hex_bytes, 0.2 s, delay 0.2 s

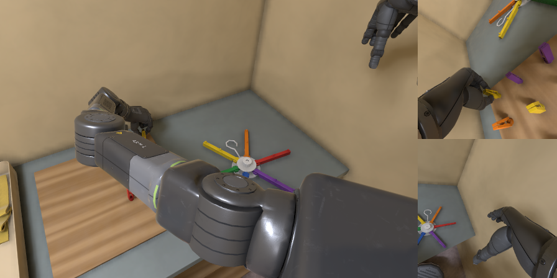R 347 236 527, 0 100 -1, 33 1 94, 96, tips 15 -12 123, 21 106 124, 4 106 125, -13 107 122, -28 104 102. L -226 686 738, -11 98 17, -85 0 -52, 1, tips 15 -36 124, 16 -61 125, 6 -43 74, -10 -41 66, -22 -40 59. Base. Camera 741, 3 69 72, 100 -4 0

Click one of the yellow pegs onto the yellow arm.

80080080080080080000080080080080080080080080080080080080080080080082B7A975182380886FFF08008008008008008008017FE7DE8008007E98037F97EC800800800
